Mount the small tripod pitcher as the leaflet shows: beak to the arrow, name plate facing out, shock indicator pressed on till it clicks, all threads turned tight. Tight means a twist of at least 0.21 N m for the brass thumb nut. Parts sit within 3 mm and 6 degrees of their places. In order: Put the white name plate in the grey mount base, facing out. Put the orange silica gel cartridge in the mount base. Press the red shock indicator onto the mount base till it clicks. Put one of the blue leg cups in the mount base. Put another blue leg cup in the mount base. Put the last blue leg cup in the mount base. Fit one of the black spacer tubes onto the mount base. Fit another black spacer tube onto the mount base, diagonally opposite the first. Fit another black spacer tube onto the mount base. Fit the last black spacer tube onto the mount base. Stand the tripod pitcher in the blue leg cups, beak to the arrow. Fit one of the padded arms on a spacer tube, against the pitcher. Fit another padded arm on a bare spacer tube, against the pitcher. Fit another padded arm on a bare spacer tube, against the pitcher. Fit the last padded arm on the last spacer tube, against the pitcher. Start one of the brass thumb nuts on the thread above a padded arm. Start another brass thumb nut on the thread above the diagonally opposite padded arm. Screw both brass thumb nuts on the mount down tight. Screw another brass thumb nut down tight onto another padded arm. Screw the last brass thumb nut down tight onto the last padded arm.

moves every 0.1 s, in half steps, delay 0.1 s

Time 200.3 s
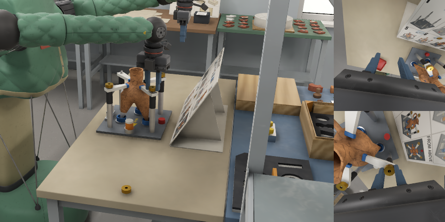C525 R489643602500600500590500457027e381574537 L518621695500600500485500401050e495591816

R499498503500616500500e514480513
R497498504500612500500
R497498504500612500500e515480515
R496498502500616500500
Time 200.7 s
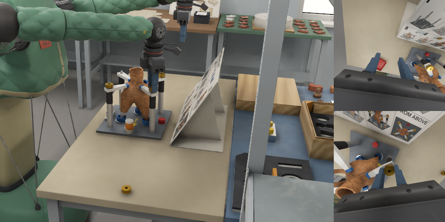C525 R489643602500600500529500404027e381569538 L518621695500600500485500401050e495591816

R497498504500616500500e516478516
R497498504500614500500
R497498504500612500500e516478516
R497498504500612500500
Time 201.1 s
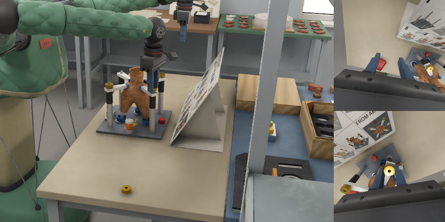C525 R489643602500600500448500414027e380564540 L518621695500600500485500401050e495591816

R497496504500614500500e514476517
R497496504500612500500e515474519
R497496504500612500500e516472521
R497496504500612500500
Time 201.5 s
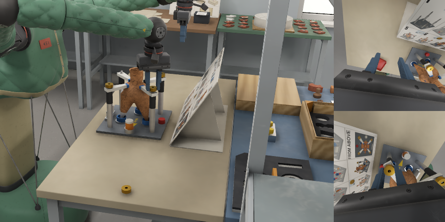C525 R489643602500600500401500489027e380556544 L518621695500600500485500401050e495591816

R497496504500600500500e515506503
R499496503500578500512
R499496503502548499500
R499496503500518500500
